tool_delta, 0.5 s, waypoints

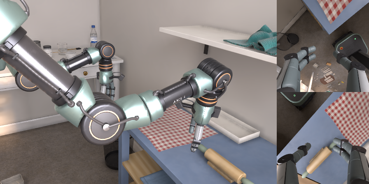R 193 427 649, -5 98 21, 24 -19 95, 59, tips 0 -41 145, 12 35 146, -12 35 146. L -126 474 1009, 3 100 -2, -23 -1 -97, 46, tips 0 36 146, 12 -27 147, -12 -27 147. Base. Camera 529, 1 39 92, 100 -3 0

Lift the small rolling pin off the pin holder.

R462484505491501533501t500502500i500503500m500503500 L541506507499502533479t500484497i500510498m500510498 B500500500
